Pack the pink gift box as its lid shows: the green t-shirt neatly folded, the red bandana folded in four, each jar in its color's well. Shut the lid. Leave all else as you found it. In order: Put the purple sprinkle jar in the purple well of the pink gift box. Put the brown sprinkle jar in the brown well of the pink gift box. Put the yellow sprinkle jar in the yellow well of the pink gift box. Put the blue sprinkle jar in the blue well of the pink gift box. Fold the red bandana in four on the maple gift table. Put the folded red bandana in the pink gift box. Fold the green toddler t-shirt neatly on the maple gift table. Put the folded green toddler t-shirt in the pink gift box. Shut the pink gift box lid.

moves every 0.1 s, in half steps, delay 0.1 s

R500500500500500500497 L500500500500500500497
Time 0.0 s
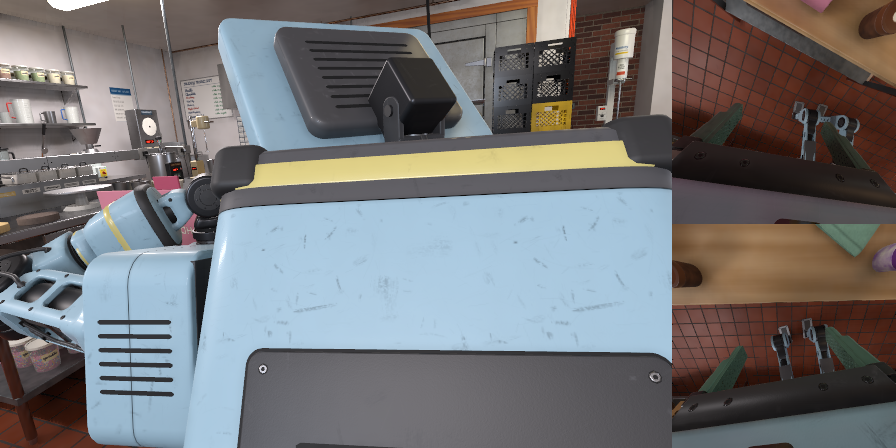C514 R517581401500600500599500486110e593536404 L444580402500600500599500486110e377553373

R508502503501496501500 L508500503503500500500
R521504504506490503495 L521502510507500499496
R535506507508486506500 L534502515510500499500
R544508508510482507497 L541502516513500499497
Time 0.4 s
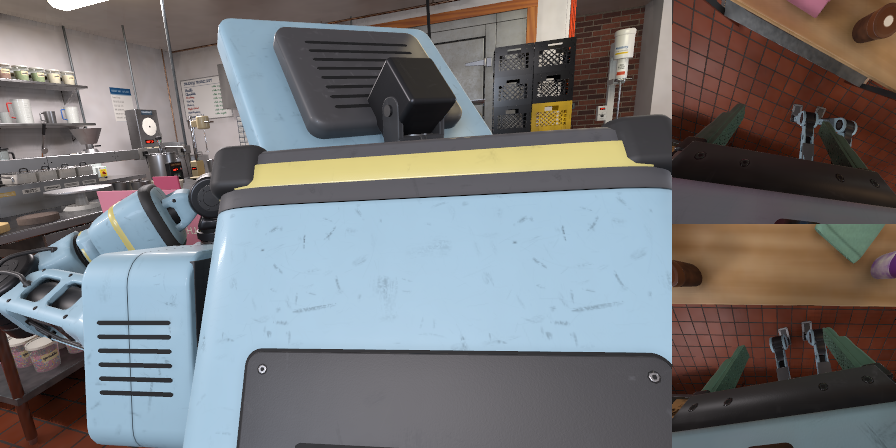C514 R521582402498600504600503493104e599538403 L448581404501600504599500486104e379553378

R549510508510480507500 L546504519516500499500
R552510510513478507497 L549504522517500497497e531504548
R556510512515476507500 L552502525517500497500e529494547
R561510511515474507497 L551502529517500497497e532488544
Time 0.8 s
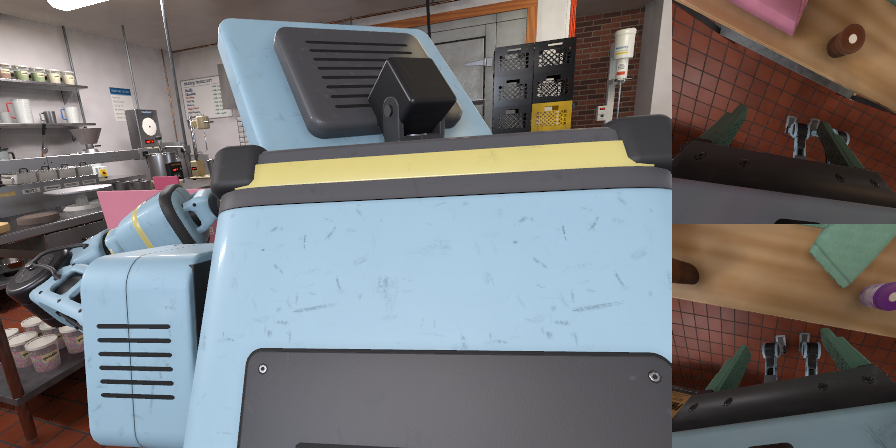C514 R532584404491599512599508510098e614542398 L459581408502599516599500486098e386554388

R562510512515474507500 L544504530516500499500e529490539
R563512513517474506497 L538506530516500499497
R565512512518474504500 L535508533517500497500
R564510511518474504497 L532510539517500497497
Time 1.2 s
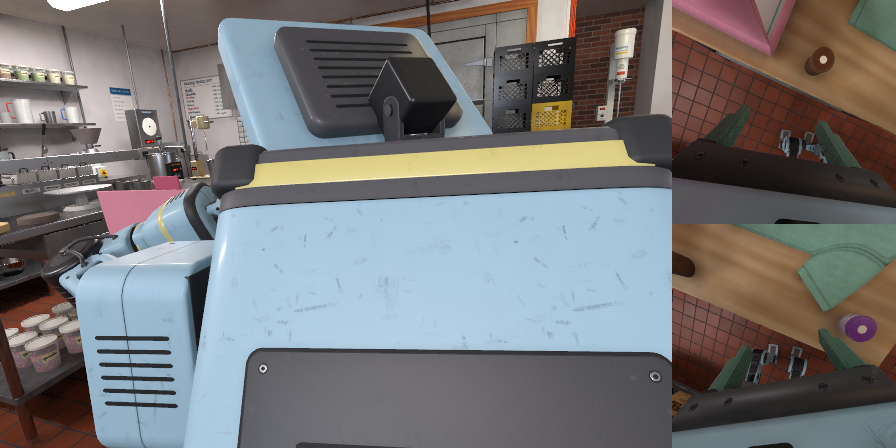C514 R546586406482596522595510531092e631547388 L467582415503596528599501486092e392554396

R562510512520476503500 L528512546514500497500
R559512512520476503497e569516427 L528516551514500497497
R556510512518478502500 L529518555517500497500
R555508510516480502497 L531518557517500497497
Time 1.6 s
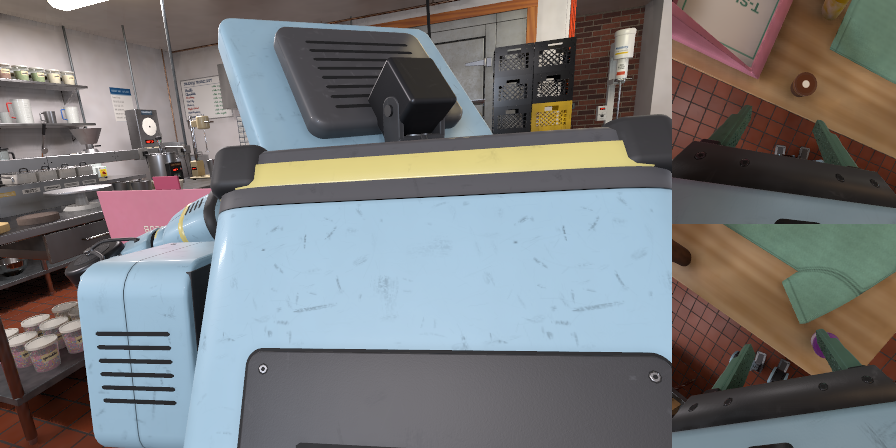C514 R559589409475592532587507549086e646552372 L474586426505592539599500486086e397557401

R548508509516482502500 L528518554514500497500
R544508508514484500497 L524518550513500499497
R537506506511486500500 L521516541513500499500
R528504506511490500500 L517512534510500499500
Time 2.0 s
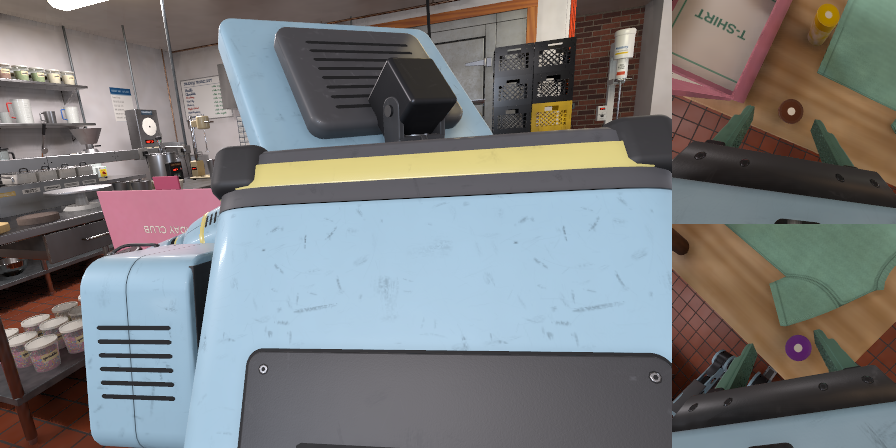C514 R569590411470587538580501560080e654554359 L480590437507587548599500486080e401561404

R518504504508494500500 L510508521
R507502501 L503504509503500500500
L501500501
hold
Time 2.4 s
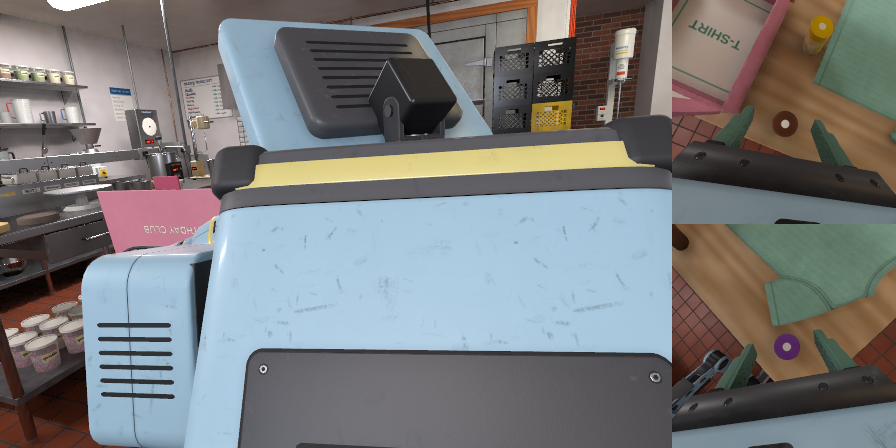C514 R571591411469586540579500562080e656555355 L481591439506587550599500486080e402562405

R500500500500500500496 L500500500500500500496
R500504500 L500504500
R500512500499500501497 L501510499500500500497
R500518500 L501518499
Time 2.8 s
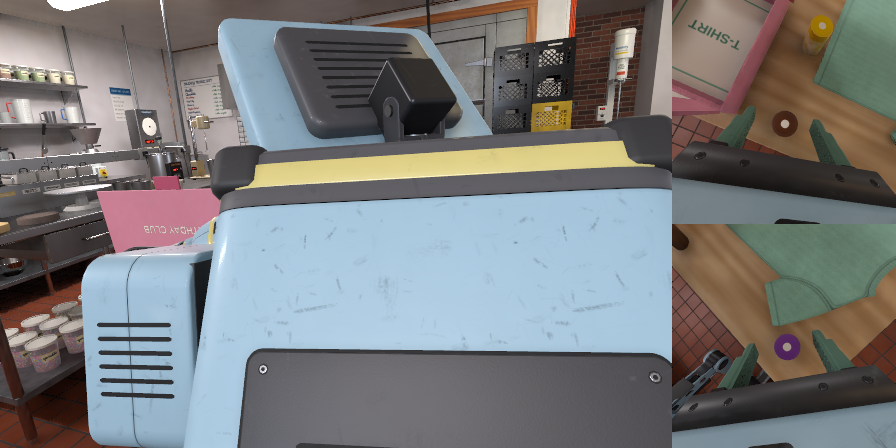C514 R571592411469586540579500562073e656555355 L481592439506587550599500486073e402563405

R499524501500500500496 L504524499500500500496e499504499
R497526500 L503526497
R499526501500500500496 L501526499500500500496
R500526500 L503526497
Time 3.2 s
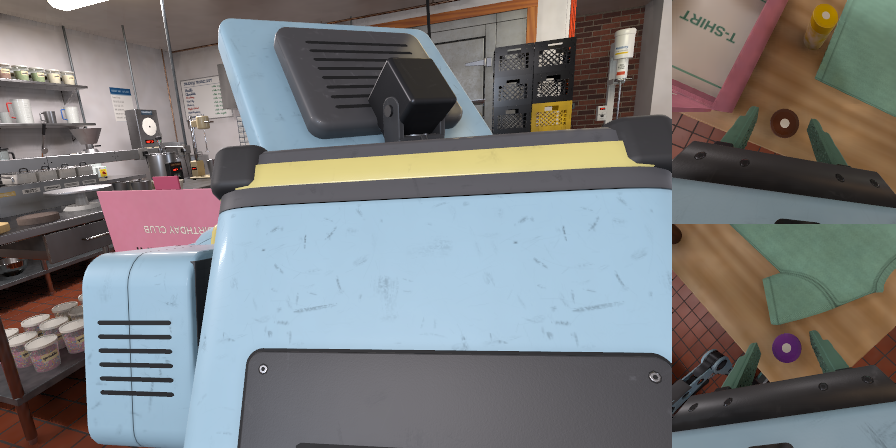C514 R570597411469586539578500562065e656558355 L481597439506587550599500486065e402564405

R500524500500500500497 L504524499500500500497
R500520500 L503518500
R500512500 L501514499
R500506500 L501508499
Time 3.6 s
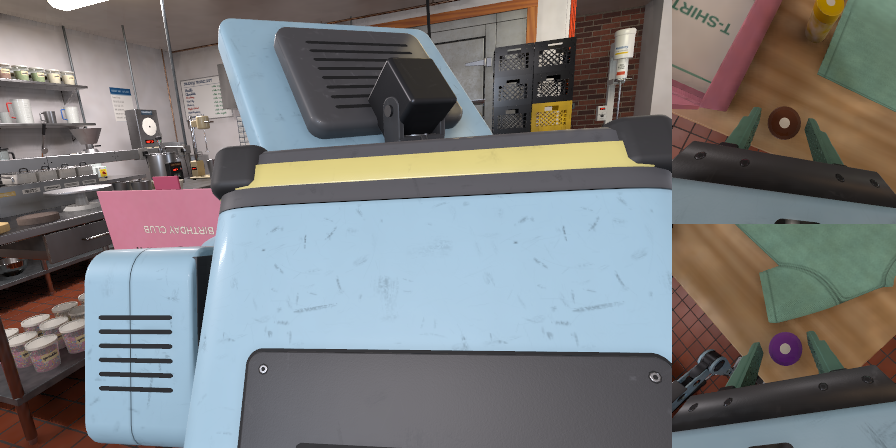C514 R570601411469586539578500562062e656560354 L482601439506587550599500486062e402567404

hold
L500500500
R500500500500500500489 L500500500500500500489
hold
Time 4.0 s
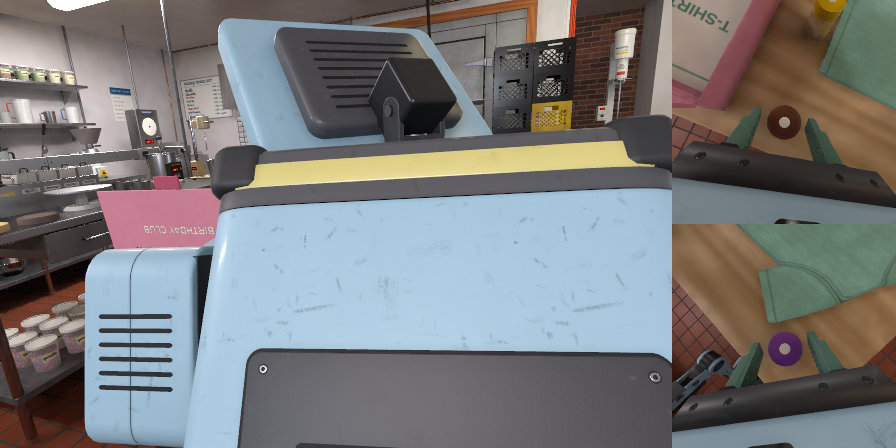C514 R570601411469586539578500562060e656560354 L482602438507587550599500486062e402567404

hold
hold
R500500500500500500489 L500500500500500500490
hold
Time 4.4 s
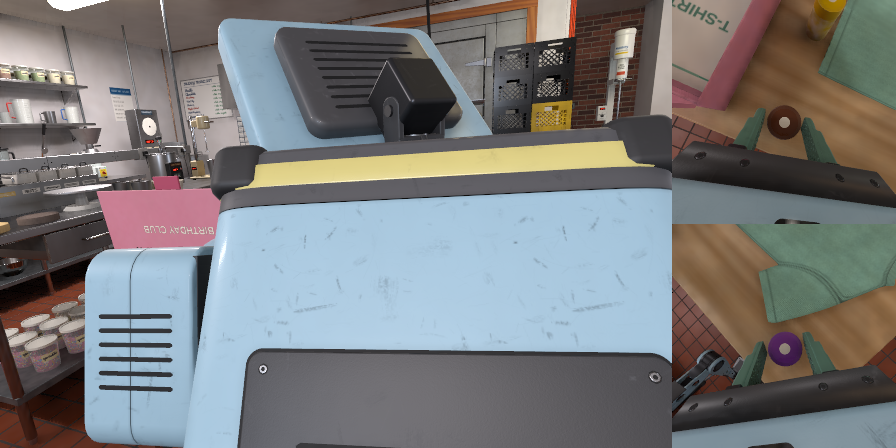C514 R570601411469586539578500562042e656560354 L482602439507587550599500486042e402567404

R500500500500500500488 L500500500500500500488
hold
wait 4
R500492500 L500492500
R500484500 L500482500
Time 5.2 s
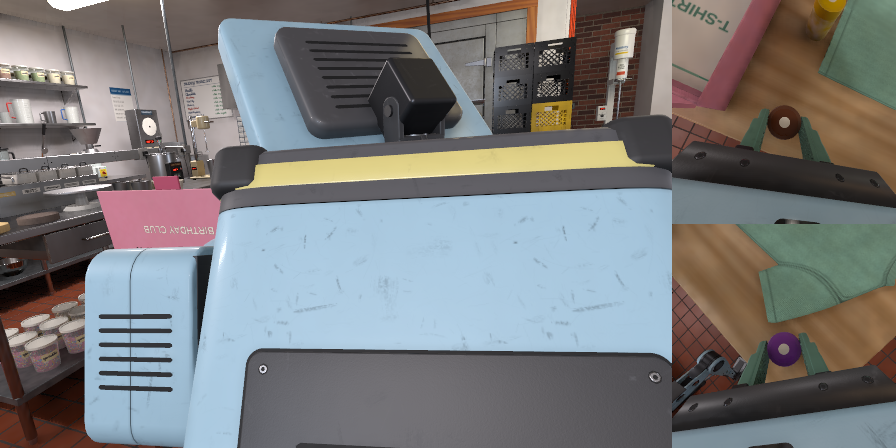C514 R570601411469586539578500562041e656560354 L482602438506587549599500486041e402567405

R500476500 L500476500
R500472500 L500474500
R499470499 L500470500
R500470500e499480504 L500468500
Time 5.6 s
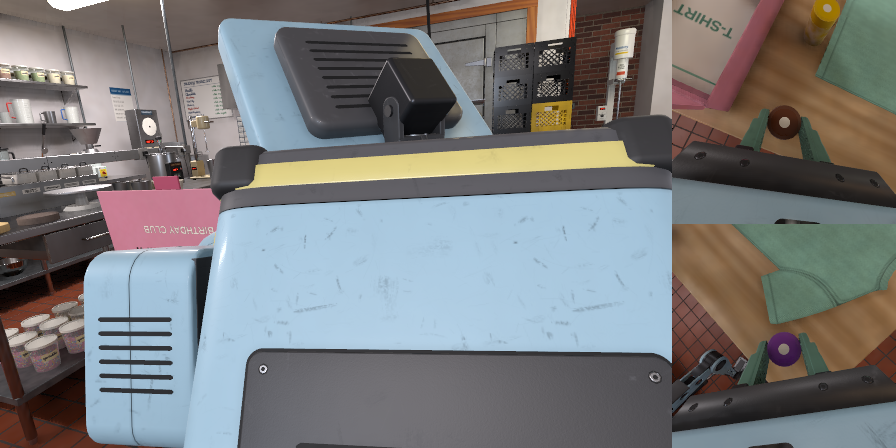C514 R570596411469586539578500562041e656558355 L482596439507587549599500486041e403564405

R500470500 L500470500
R500474500 L501474499
R497476500 L504476496500502500500
R496478501 L507478493500506500500
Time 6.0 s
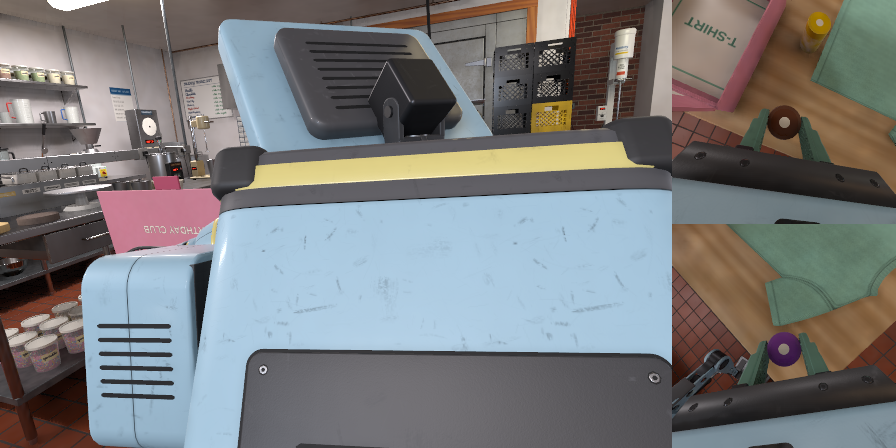C514 R570590411469586539579500562041e656554356 L482590438507587550599501486041e404562407

R491478503 L513478487499510499500
R487478504 L519478482499514499500
R486478506500502500500 L526480478499520501500e508484509
R486480506 L529480475499522501500
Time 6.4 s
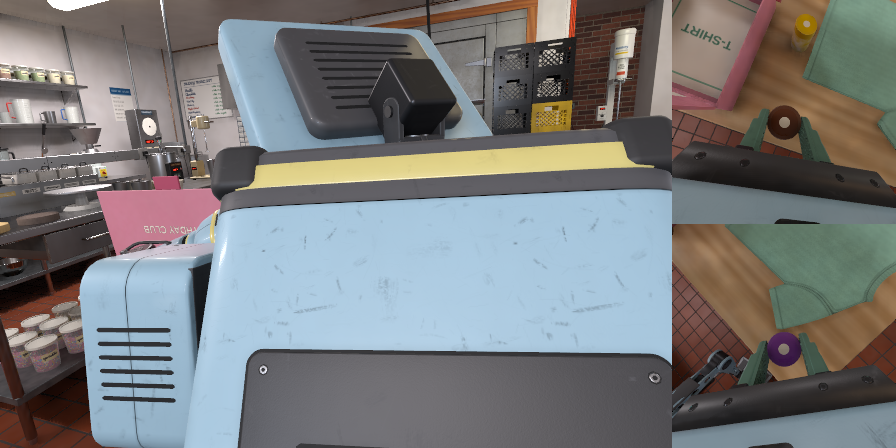C514 R568585412469586539579500562041e654552359 L485586435511587548597500477041e405559408

R483480505500502500500 L530480471500524500500
R480480505 L531480469499524499500
R480482505500502500500 L533482471500524500500
R483484505 L533484471500524500500
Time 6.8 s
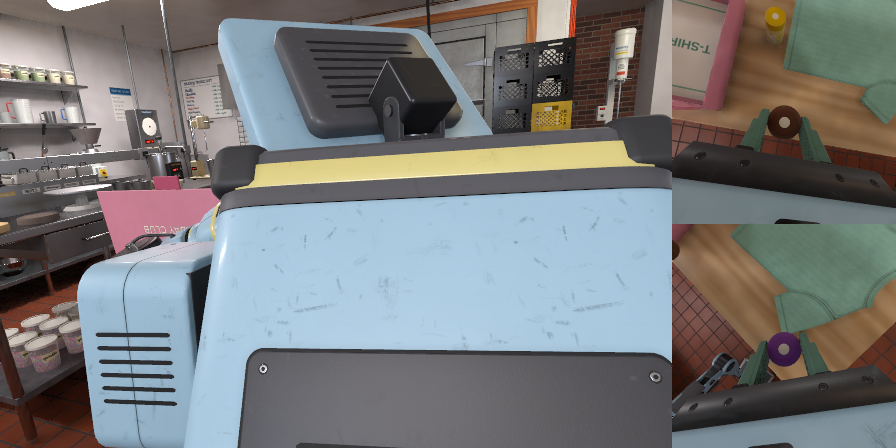C514 R564581413470587540580500561041e651550365 L492581429519587545592500461041e409557410

R486486506 L529486472501522499500
R486486506500502500500 L526486475501520499500
R487488504 L520488480501516499500
R491492503 L516492487500512500500
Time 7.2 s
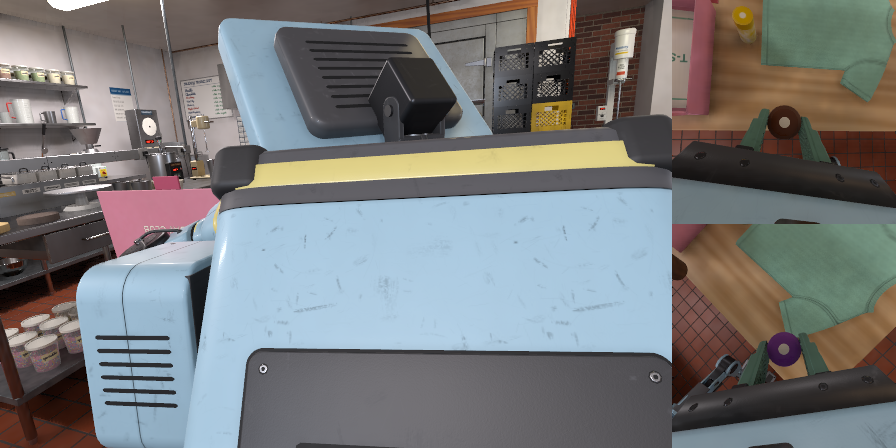C514 R561578414470587540580500559041e648549369 L498578423527587542584500446041e412556412

R496496501 L509496492500506500500
L503498497
hold
hold
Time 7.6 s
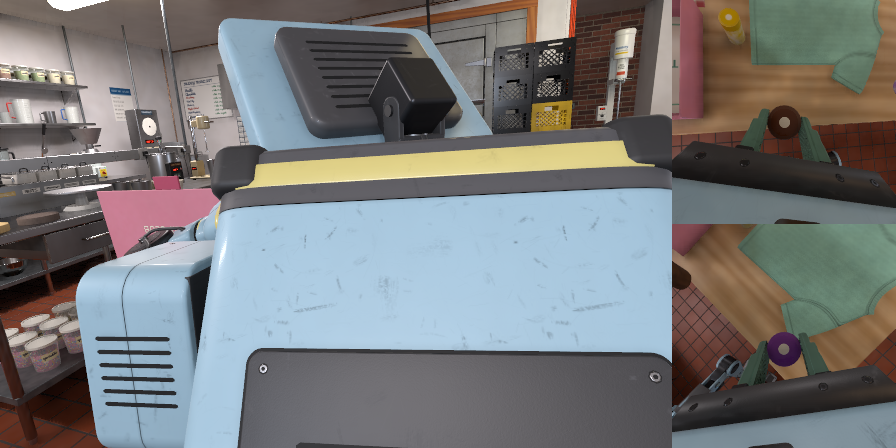C514 R560577415470587540580500559041e648549370 L500577422528587541582500443041e412556413

B500499500
B499497502
B498493504
B498488506
B497484507
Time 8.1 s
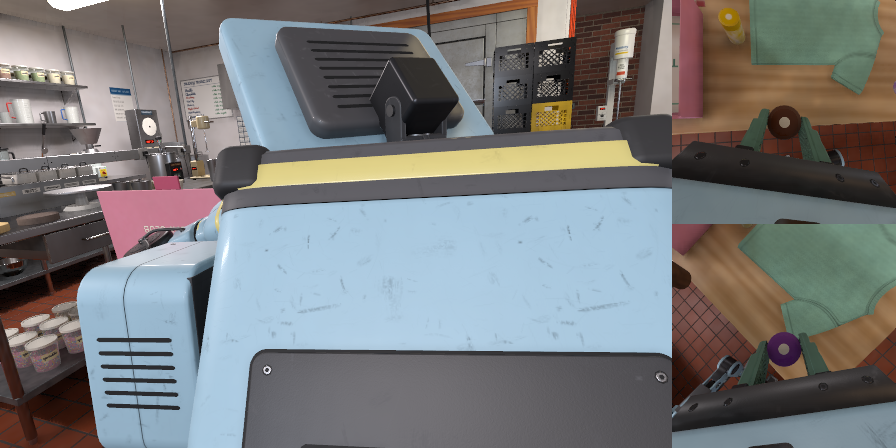C514 R561577414470587540580500560041e650549370 L500578421528587541583500444041e414556411

B497481509
B496478511
B495475512
B495472514
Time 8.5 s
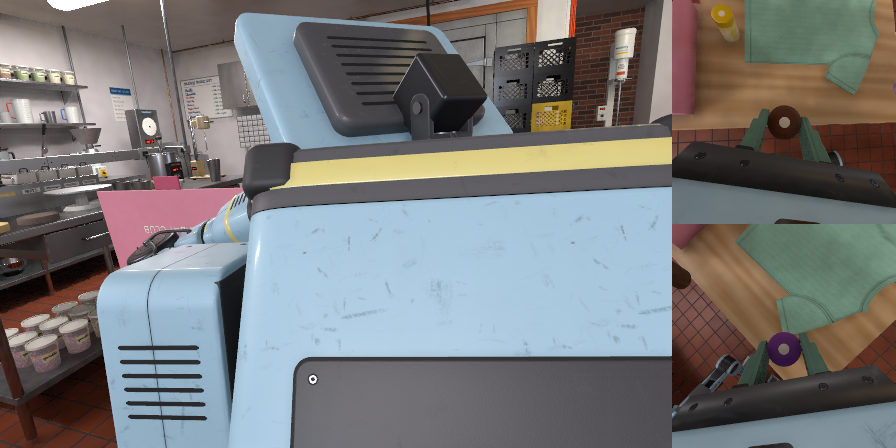C514 R566578413469587539578500562041e657549371 L506578418527587542584500446041e420556405

B494469515
B494467516
B494465517
B494463518
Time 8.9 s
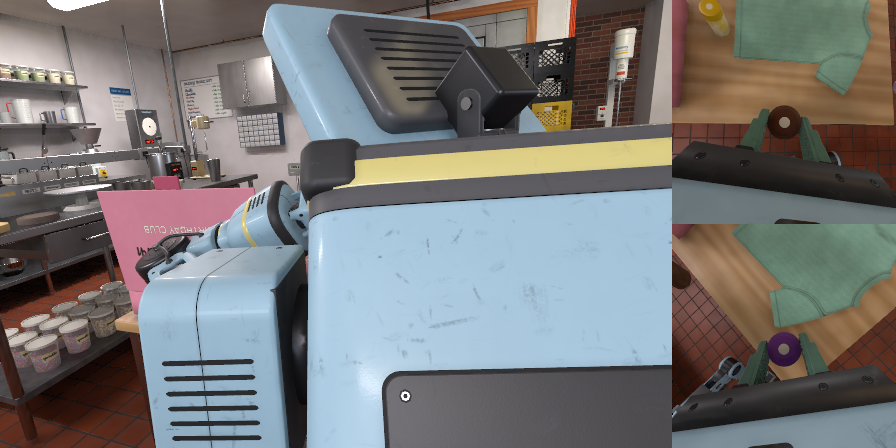C514 R575577411467587538575500566041e668549374 L514577413525587543587500450041e429556396

B493462518
B493462519
B493461519
B493461519
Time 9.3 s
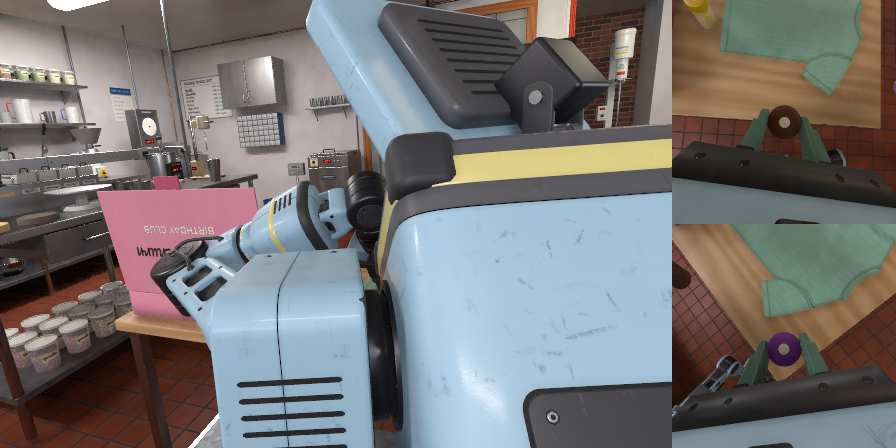C514 R585577409465587536571500570041e680549377 L524577408522587545589500455041e441556386

B493462519
B493463518
B493464517
B494465517
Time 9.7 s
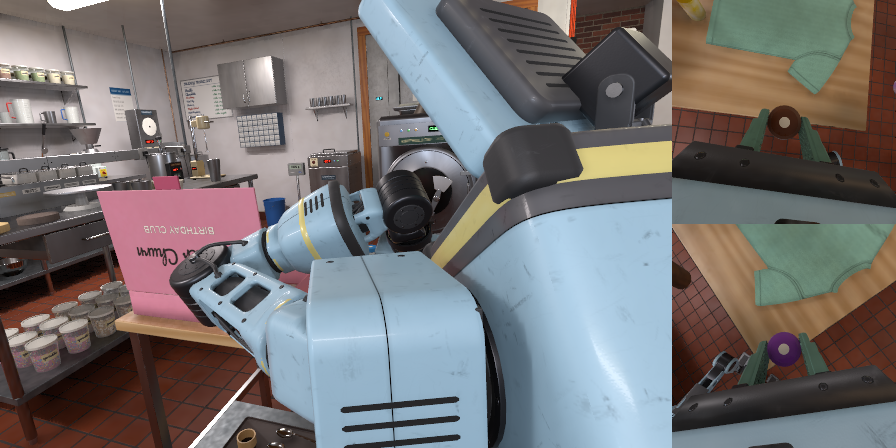C514 R595578408463587534567500574041e692549381 L535577403520587546592500460041e452556376

B494467516
B495470515
B495473513
B495476512
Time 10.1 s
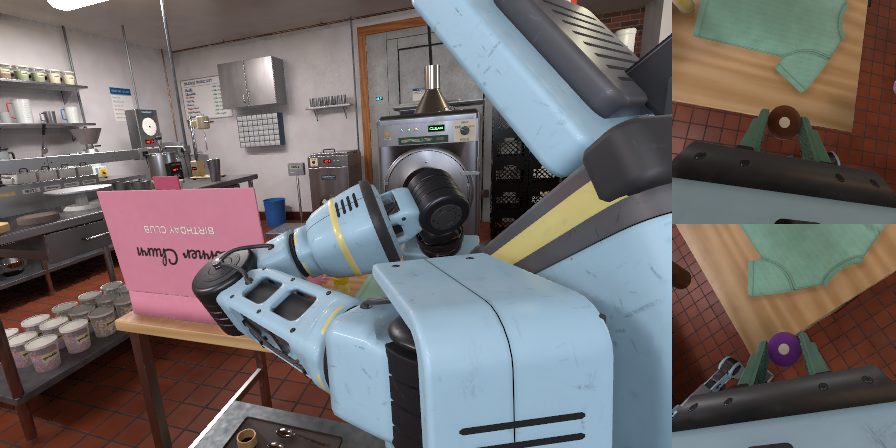C514 R604578407461587532564500577041e701549385 L544577400517587547594500465041e462556369

B496479511
B497482509
B497485507
B498489505
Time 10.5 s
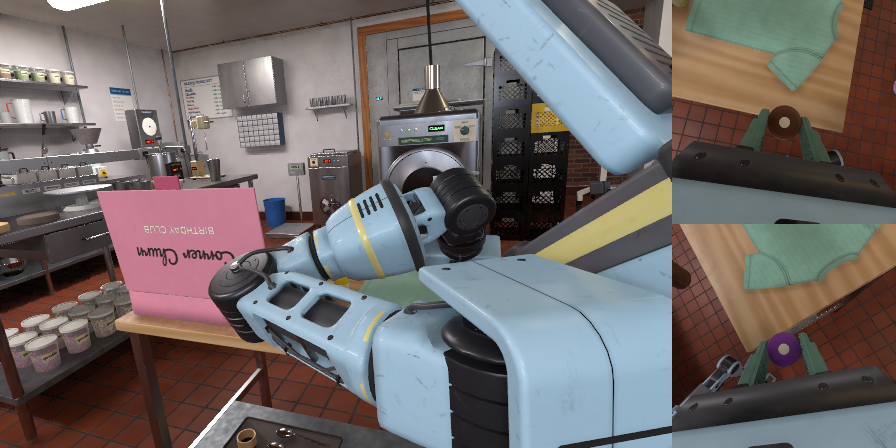C514 R610578407460587531562500579041e707549388 L550577398516587547595500468041e468556365

B499493503
hold
hold
hold
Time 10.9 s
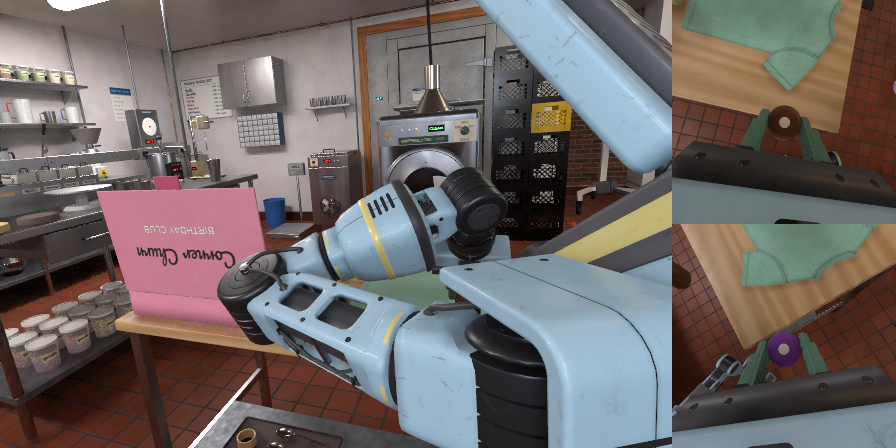C514 R611578407460587530561500579041e708549388 L551577398516587547595500468041e470556365

hold
hold
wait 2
B500498502
B500496504
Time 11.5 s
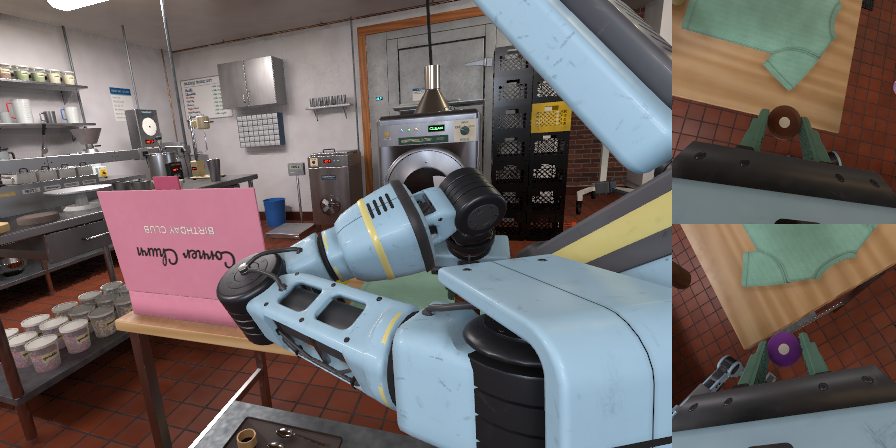C514 R611578407460587530561500579041e708549389 L551577398516587547595500468041e470556364

B500494505
B499492506
B499490508
B499488510
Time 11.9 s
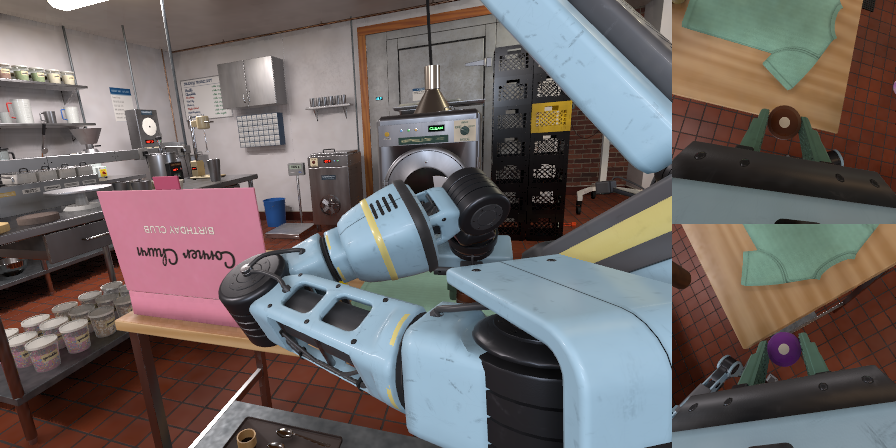C514 R612578408460587530560500580041e710549391 L552578397515587548595500470041e472556362

B499487511
B499485512
B499483514
B499482515
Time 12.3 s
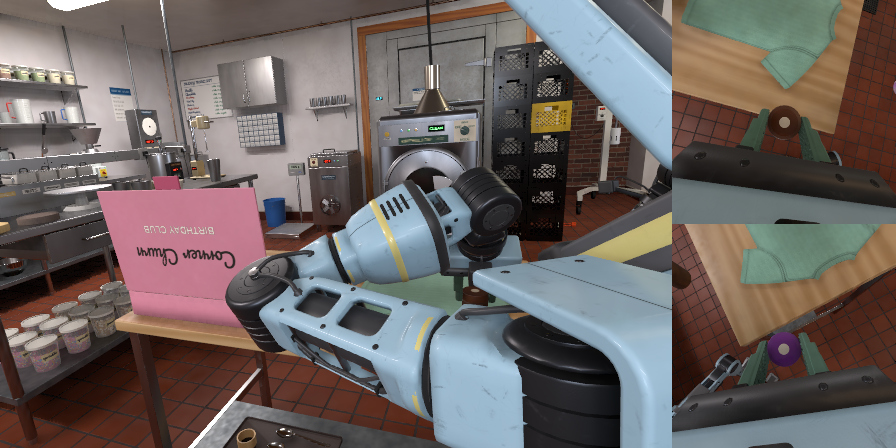C514 R614578409459587528557500582041e712549396 L555578396513587548596500473041e476556358

B499480517
B499479518
B499477519
B499476520
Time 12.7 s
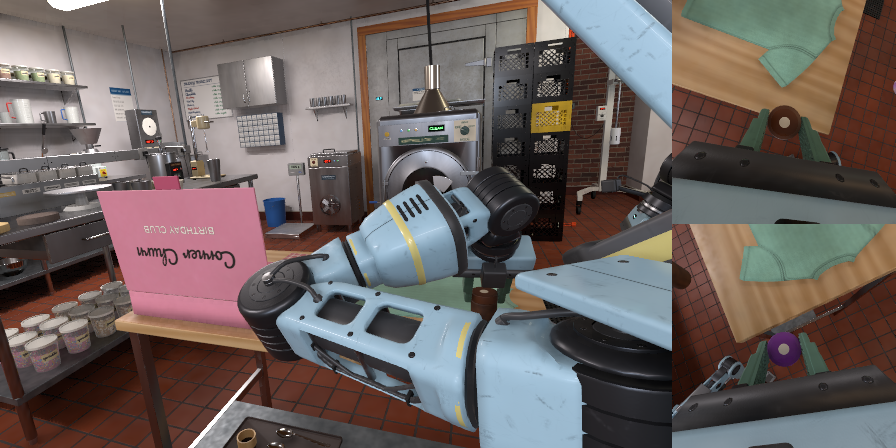C514 R617578410457587526552500585041e716549403 L558577395511587549598500478041e482556353

B499474521
B499473523
B498471524
B498470525
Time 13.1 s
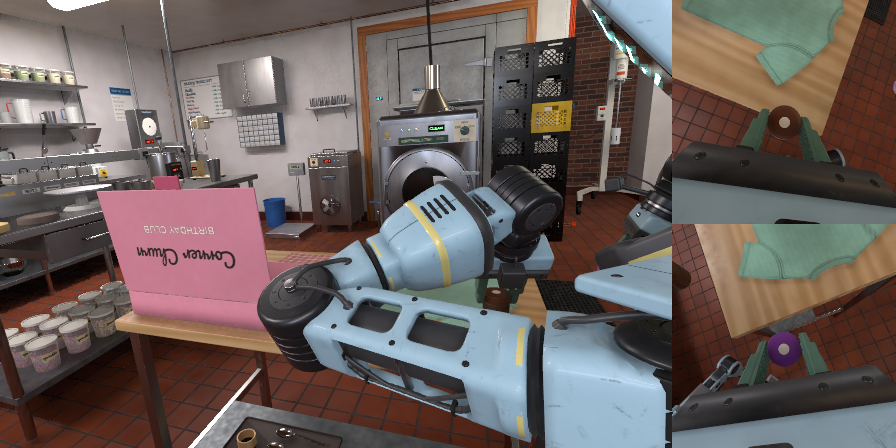C514 R620578413456587523547500588041e720549412 L563577393508587549599500485041e489556346

B498469526
B499468527
B499466528
B499465529
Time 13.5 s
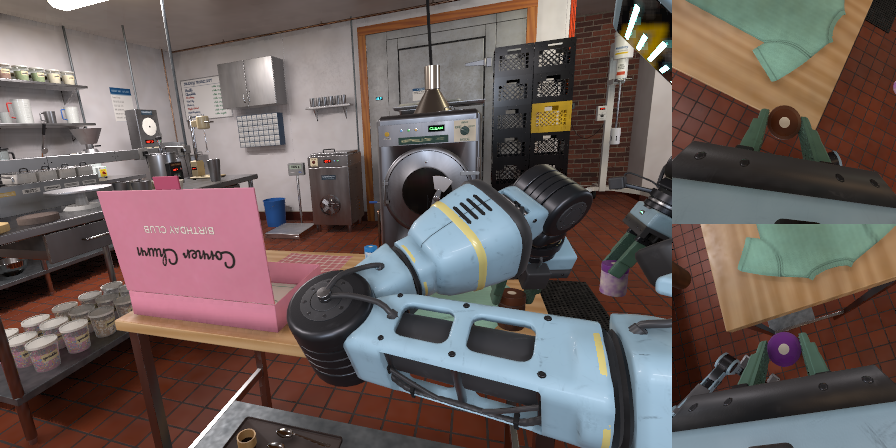C514 R624577416454587520539500592041e724549423 L569577392504587550600500493041e499556339

B498465529
B498464530
B498463531
B499462532
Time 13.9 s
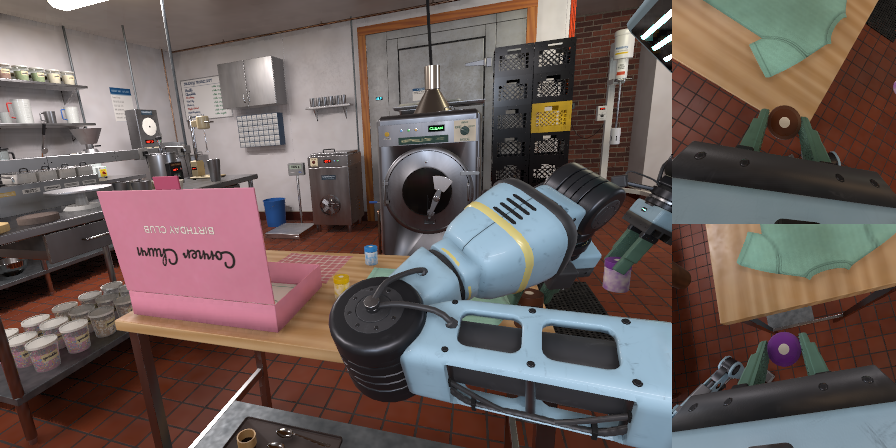C514 R629577420452587516531500595041e727549436 L575577390499587550600500502041e511556331

B499461532
B498461532
B498460533
B498460534
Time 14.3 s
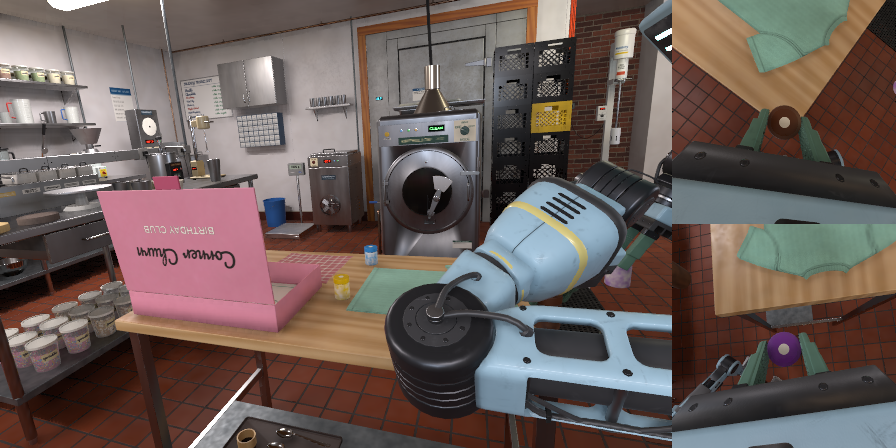C514 R633578425451587511522500598041e729549450 L583578390494587550599500511041e525556325

B498459534
B499459534
B499459534
B498459534
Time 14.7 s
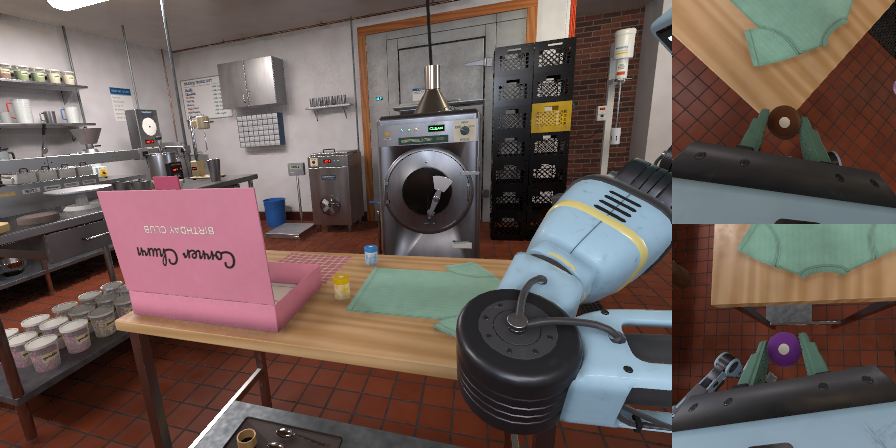C514 R637577430450587506511500599041e730549465 L591577391489587549598500522041e540556320

B498459534
B498459534
B499459535
B499459534
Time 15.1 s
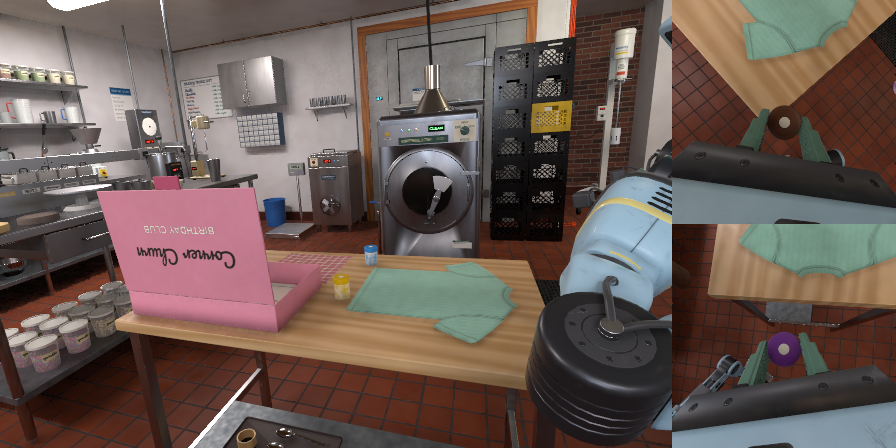C514 R641578436450587501501500600041e729549481 L598577392484587547595500532041e555556316

B498459534
B498460534
B498460533
B498461532
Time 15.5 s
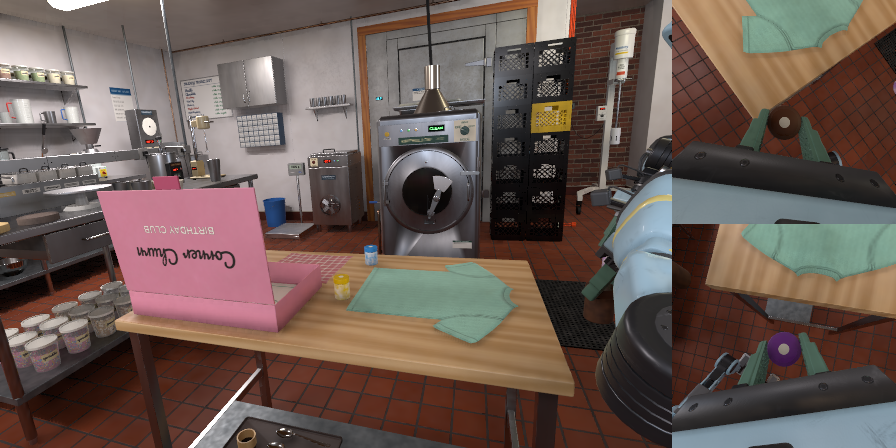C514 R643577441450587495491500600041e727549495 L606577393479587546591500541041e570556314

B499461532
B499462532
B498462532
B498464530
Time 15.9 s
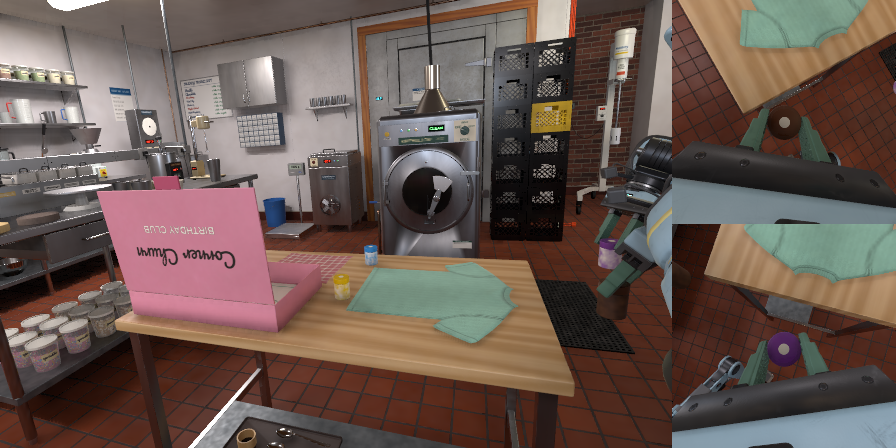C514 R645578448451587490480500598041e723549509 L613578397475587543586500551041e585556313

B498465529
B499465529
B499466529
B499467527
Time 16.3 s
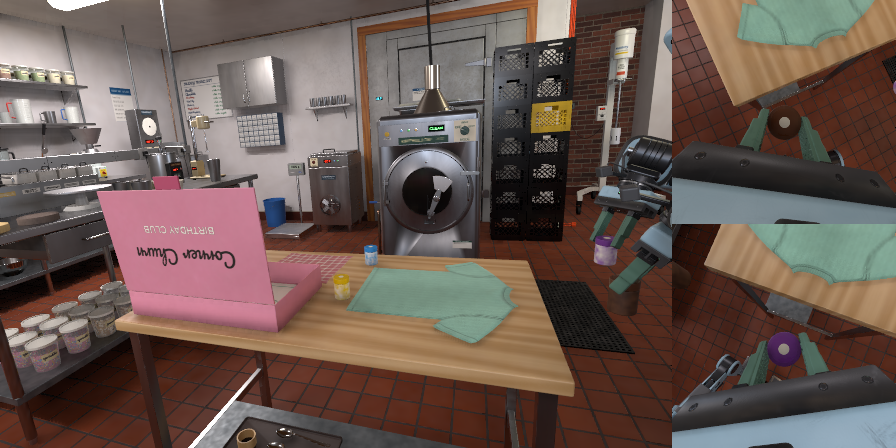C514 R646578453452587486472500596041e719549521 L619577399471587541582500557041e598556314

B498469526
B498470525
B498471524
B499472523
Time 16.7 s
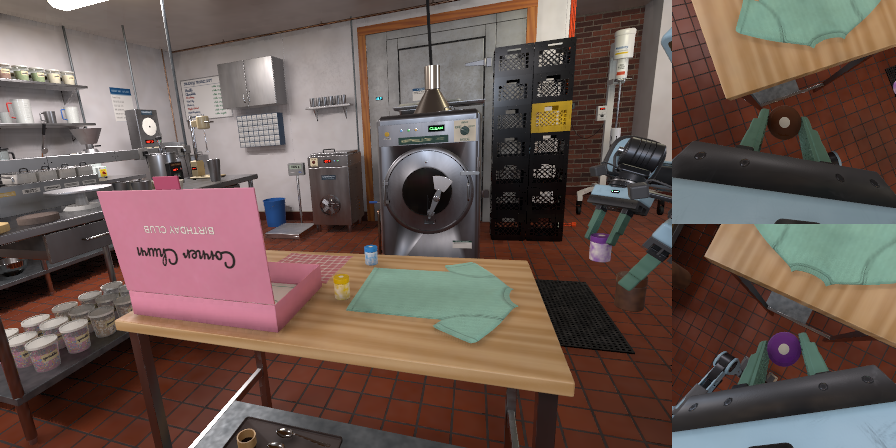C514 R647577458453587483465500594041e714549531 L624577402468587539577500564041e610556316

B499474522
B499476521
B499477519
B499478518
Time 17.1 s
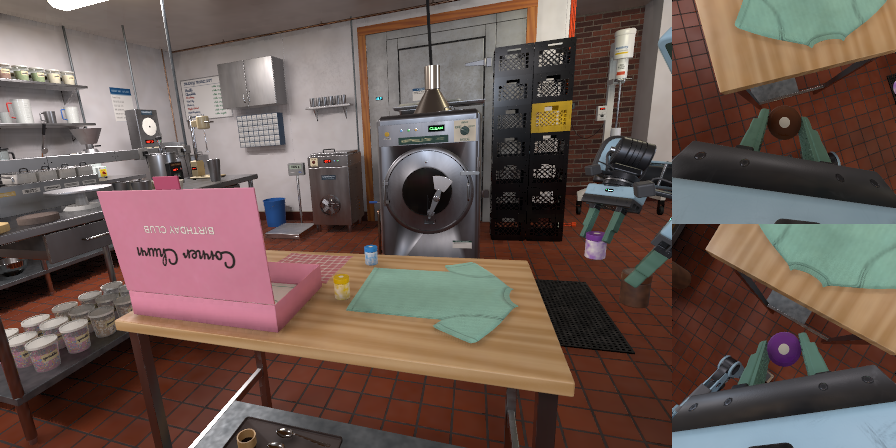C514 R648578462454587479459500591041e710549539 L628577405466587536573500568041e619556318

B499480517
B499481515
B499483514
B499485513
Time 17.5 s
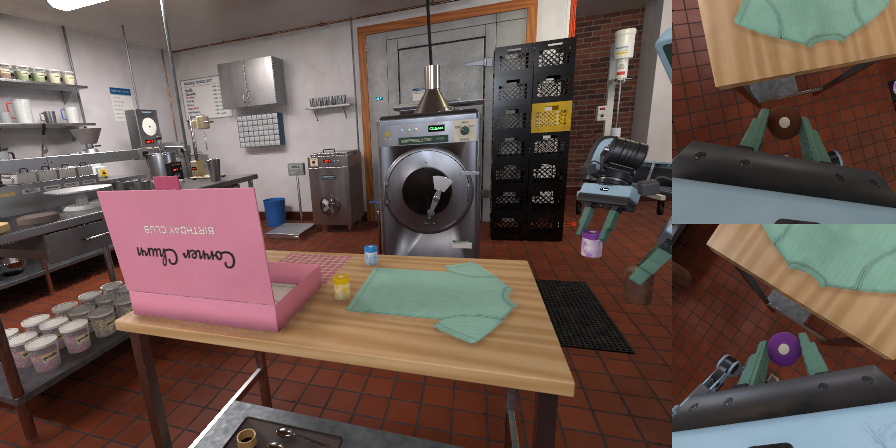C514 R648578466456587477454500589041e706549545 L631577407464587534569500572041e626556320

B499487511
B499488509
B499490508
B499492507
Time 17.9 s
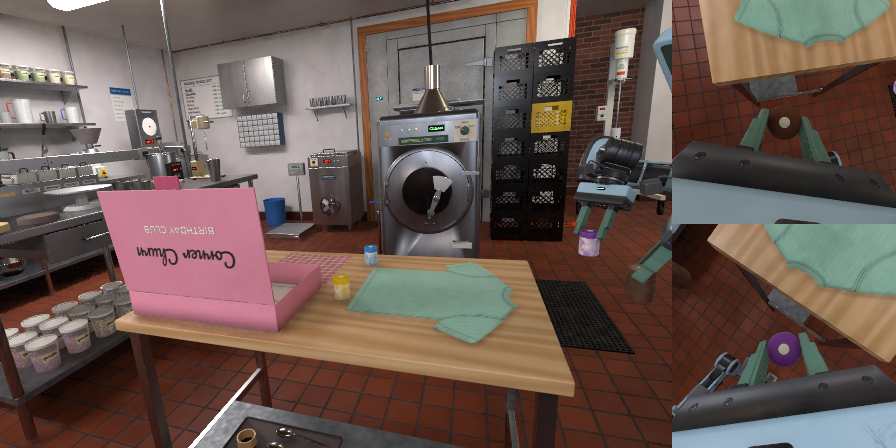C514 R648578468456587476452500588041e704549549 L633577409463587533567500574041e630556321

B500494506
B500495504
B500497502
hold
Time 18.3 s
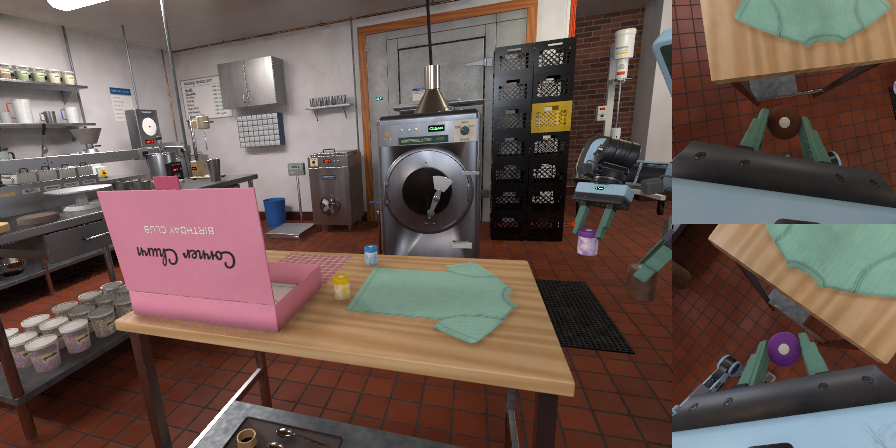C514 R647578469457587475450500587041e702549551 L633578409462587533566500575041e632556322

B500499501
B500498502
B500496504
B500494505
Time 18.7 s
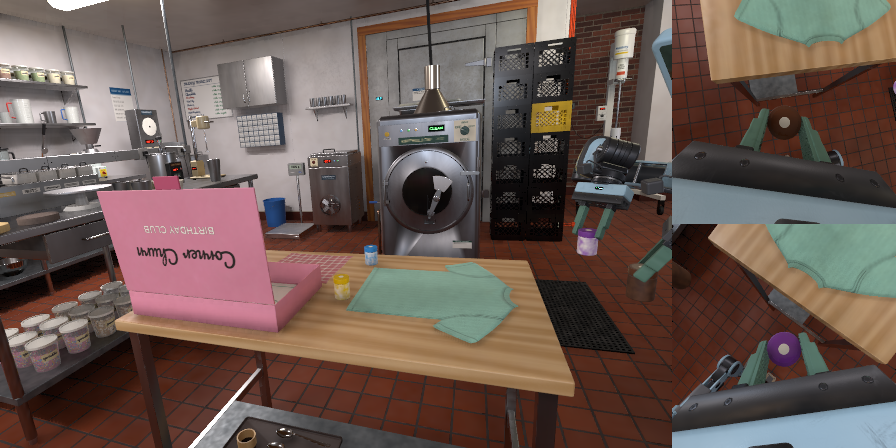C514 R647578469457587475450500587041e702549551 L634577409462587533565500576041e633556322

B499493506
B499491507
B500490509
B500488511
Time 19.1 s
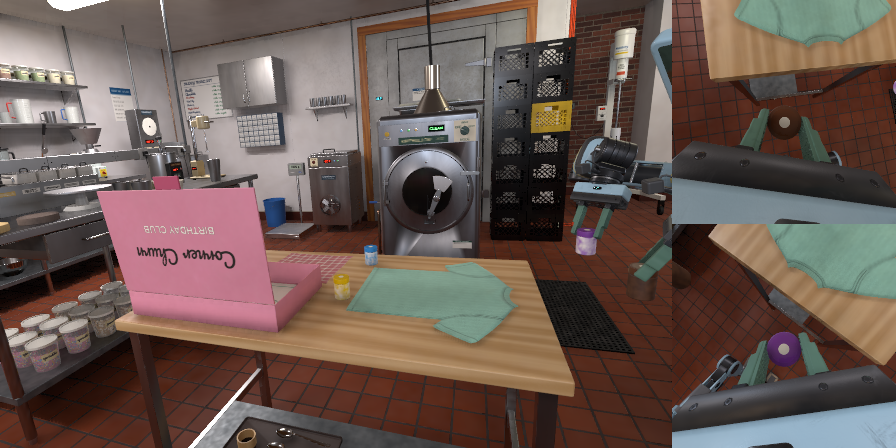C514 R647577470457587474448500586041e700549554 L635577410462587532564500577041e636556323

B500487512
B500485512
B500484513
B499482515
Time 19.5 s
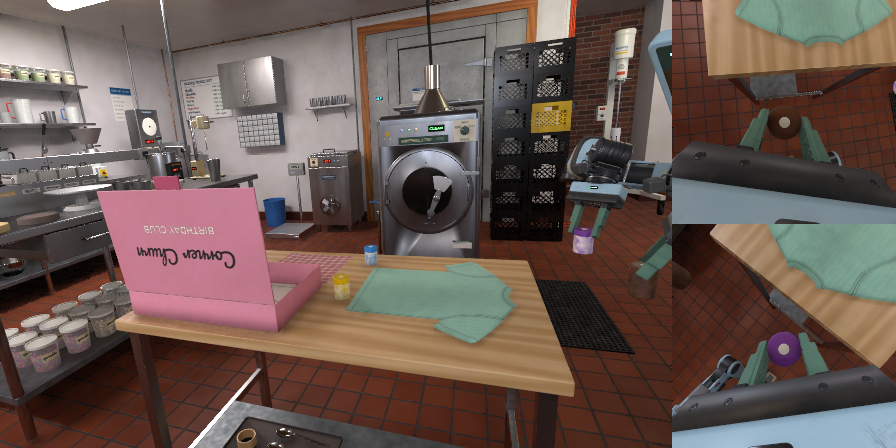C514 R647578472458587472445500583041e696549558 L636577412460587530561500579041e641556325

B499481517
B500479518
B500478519
B500477520
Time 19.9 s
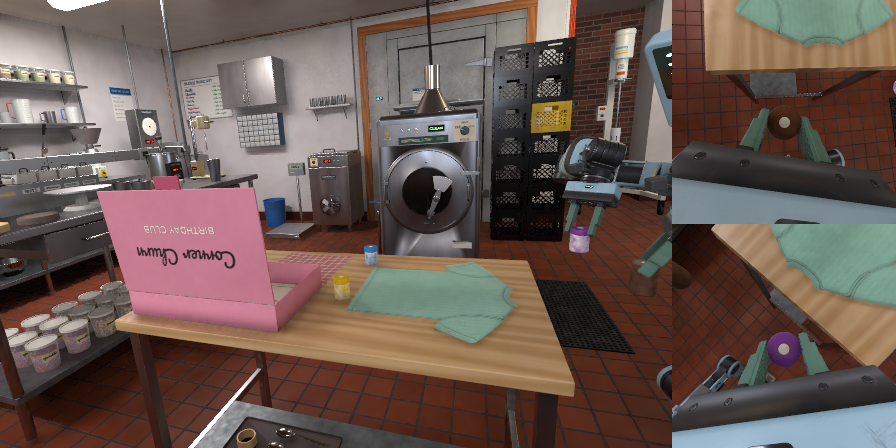C514 R646577475460587471441500581041e691549564 L638577415459587529557500582041e648556328

B499476521
B499474522
B500473523
B500472525
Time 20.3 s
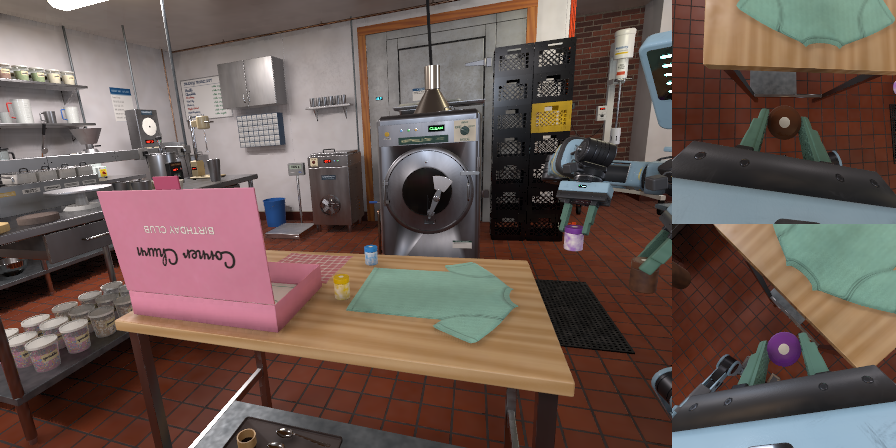C514 R645577479462587468436500577041e683549570 L641577418457587526552500586041e657556332

B500470526
B500469526
B500468527
B499468528
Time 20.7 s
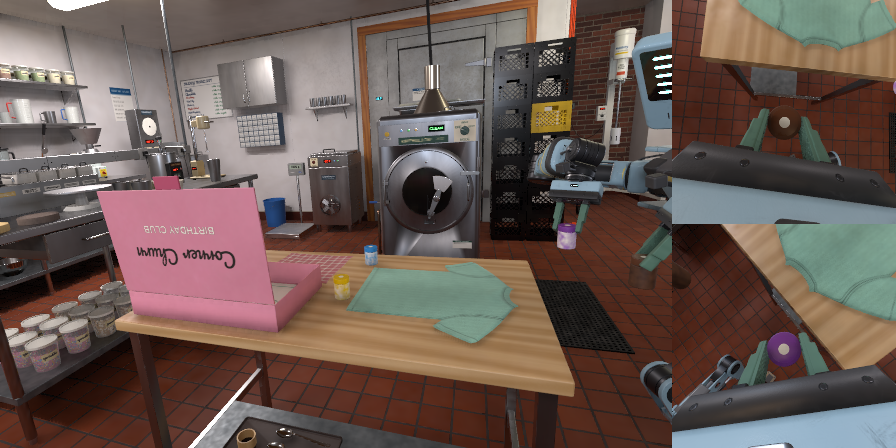C514 R643578483464587465430500572041e674549578 L644577423455587522545500589041e666556338

B499467529
B500466530
B500465530
B500463531
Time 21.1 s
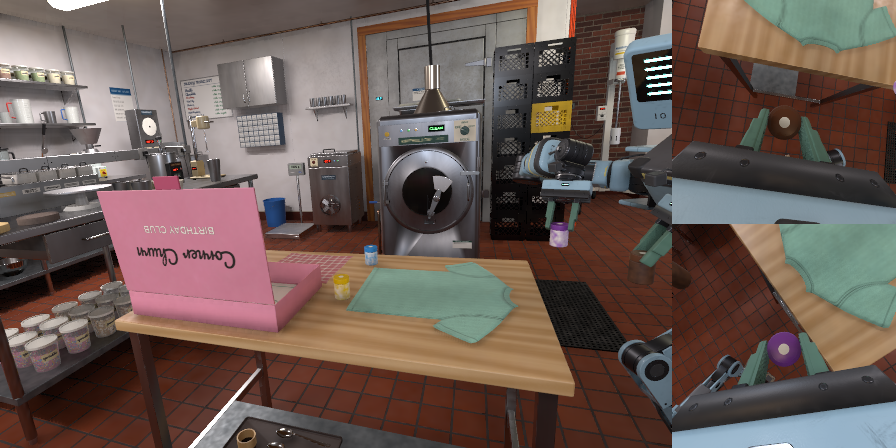C514 R640577488467587462424500565041e663549585 L647577427453587518537500593041e677556345

B500463532
B500463532
B500462533
B500461534
